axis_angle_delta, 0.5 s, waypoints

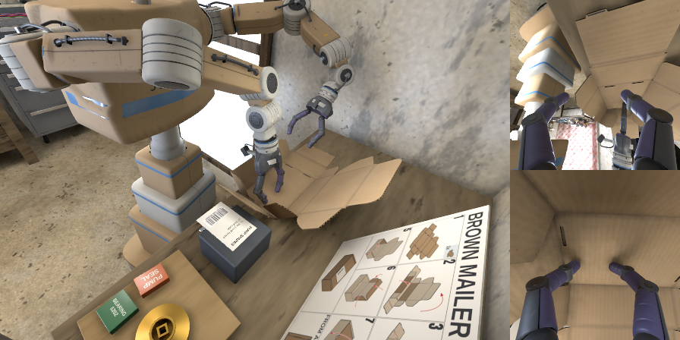R 461 -56 858, 23 -5 -97, 19 98 0, 43, tips 0 -31 145, 0 29 146. L 447 196 910, -23 -54 -81, 92 -39 -1, 80, tips 0 48 146, 0 -48 146. Base. Camera 616 -513 1357, -32 69 -65, 88 47 7

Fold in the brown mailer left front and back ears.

right position: -0.1 -0.1 -0.7; rotation: 0.02 0.99 0.16 0.4; gripper: 0.9; thumb: 0.0 1.6 -0.4; index: 0.0 -2.3 -0.6
left position: 0.1 -0.2 -1.5; rotation: -0.03 0.97 -0.24 0.1; gripper: 8.0; thumb: 0.0 0.0 0.0; index: 0.0 0.0 0.0
base: 0.0 0.0 0.0
